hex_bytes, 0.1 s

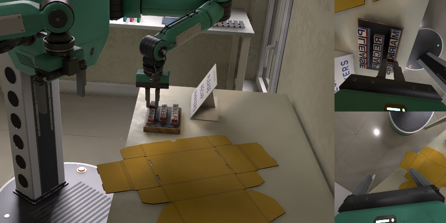R -224 480 947, 0 100 0, 59 0 81, 110. L -13 695 1372, 2 100 5, -100 2 6, 19. Base. Camera 754, 3 47 88, 100 -6 0

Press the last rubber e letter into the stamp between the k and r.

7FC8018018008008000007FB8077D3800800800FFF800800800
